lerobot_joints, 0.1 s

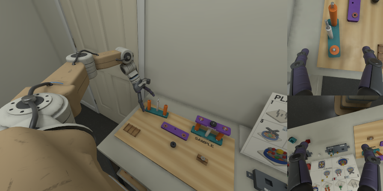R joints 145 29 -111 108 -83 46 74, 337 -230 308, 0 0 -100, 0 100 0, 126, tips 0 -74 146, 0 74 147. L joints 84 64 -84 67 -73 26 118, 448 431 87, 21 -49 -84, -92 -38 -1, 126, tips 0 75 146, 0 -74 147. Torso joints 468. Base. Head 48 39. Camera 81 66 549, 52 58 -63, 75 -67 0
{"right_j1.pos": 144.9, "right_j2.pos": 28.6, "right_j3.pos": -110.6, "right_j4.pos": 108.3, "right_j5.pos": -83.4, "right_j6.pos": 45.6, "right_j7.pos": 73.7, "right_grip.pos": 100, "right_thumb_x.pos": 0.0, "right_thumb_y.pos": -74.4, "right_thumb_z.pos": 146.1, "right_index_x.pos": 0.0, "right_index_y.pos": 73.6, "right_index_z.pos": 146.7, "left_j1.pos": 84.1, "left_j2.pos": 64.3, "left_j3.pos": -83.7, "left_j4.pos": 67.0, "left_j5.pos": -73.1, "left_j6.pos": 26.0, "left_j7.pos": 118.0, "left_grip.pos": 100, "left_thumb_x.pos": 0.0, "left_thumb_y.pos": 74.8, "left_thumb_z.pos": 145.9, "left_index_x.pos": 0.0, "left_index_y.pos": -73.8, "left_index_z.pos": 147.0, "t1.pos": 467.6, "forward.pos": 0.0, "left.pos": 0.0, "turn_left.pos": 0.0, "pan.pos": 48.2, "tilt.pos": 38.6}

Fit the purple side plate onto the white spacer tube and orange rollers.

{"right_j1.pos": 144.9, "right_j2.pos": 28.6, "right_j3.pos": -110.6, "right_j4.pos": 108.3, "right_j5.pos": -83.4, "right_j6.pos": 45.6, "right_j7.pos": 73.7, "right_grip.pos": 100, "right_thumb_x.pos": 0.0, "right_thumb_y.pos": -74.4, "right_thumb_z.pos": 146.1, "right_index_x.pos": 0.0, "right_index_y.pos": 73.6, "right_index_z.pos": 146.8, "left_j1.pos": 84.1, "left_j2.pos": 64.5, "left_j3.pos": -83.3, "left_j4.pos": 68.2, "left_j5.pos": -73.1, "left_j6.pos": 25.3, "left_j7.pos": 119.0, "left_grip.pos": 100, "left_thumb_x.pos": 0.0, "left_thumb_y.pos": 68.7, "left_thumb_z.pos": 146.1, "left_index_x.pos": 0.0, "left_index_y.pos": -68.0, "left_index_z.pos": 146.9, "t1.pos": 467.6, "forward.pos": 0.0, "left.pos": 0.1, "turn_left.pos": 0.0, "pan.pos": 48.2, "tilt.pos": 38.6}
